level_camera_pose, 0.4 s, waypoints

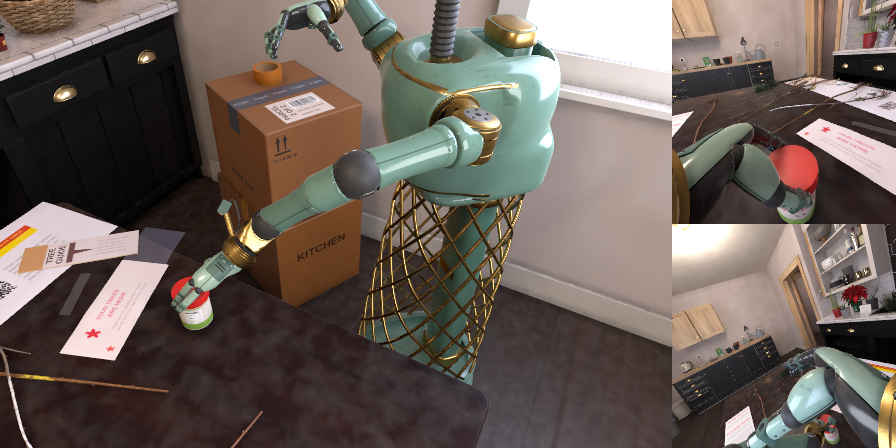R -45 280 750, 19 34 -92, -97 -6 -23, 81, tips 13 -10 103, 18 89 104, 3 90 105. L -267 688 620, -55 79 26, 44 2 90, 62, tips 13 -6 105, 17 -81 107, 4 -79 105. Camera 1530, 0 65 76, 100 0 0
R489570438519534408403494477081t500500500i500500500m500500500 L433672405445579526544502590062t500500500i500500500m500500500

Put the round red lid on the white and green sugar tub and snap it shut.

L434674405445579526544502590048t500485499i499505501m501509500
